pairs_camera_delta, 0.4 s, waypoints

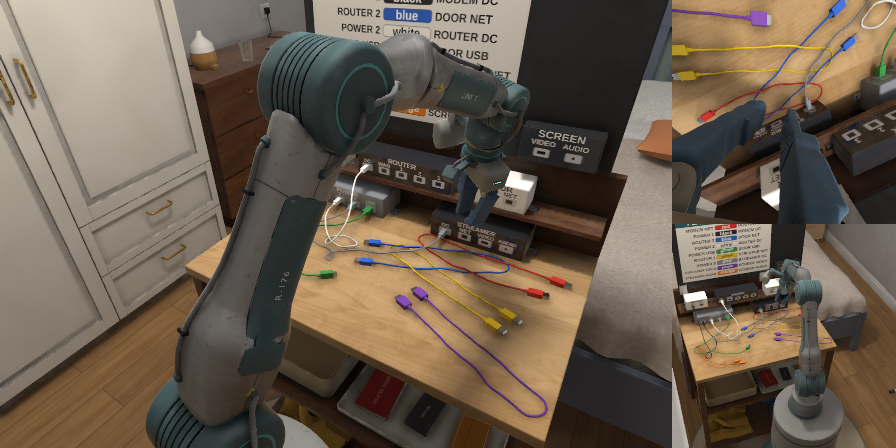R 261 -30 891, 3 66 75, -30 -71 64, 24. Base. Camera 645, -5 -83 -56

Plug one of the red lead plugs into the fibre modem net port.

position x=+118 y=+31 z=-19 rotation rx=+2.6 ry=+23.2 rz=+15.6 | base forward=+0 left=+0 turn_left=+0.0
